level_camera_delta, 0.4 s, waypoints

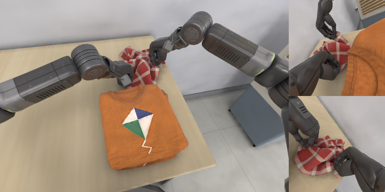R 64 392 470, -5 100 3, -71 -5 70, 0, tips 15 45 122, 19 57 125, 4 54 124, -12 52 122, -27 54 109. L -60 433 382, 3 100 6, -53 7 -84, 0, tips 17 -47 121, 21 -59 125, 4 -57 124, -13 -54 122, -27 -56 110. Base. Head -11 43. Camera 447, 3 80 60, 100 -3 0

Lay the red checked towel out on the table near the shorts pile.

R501495503500500502501t504522489i500483493m501494497r500500500l500501500 L499492503500500500500t503480490i499517493m501506497r500500500l500500500 E501499
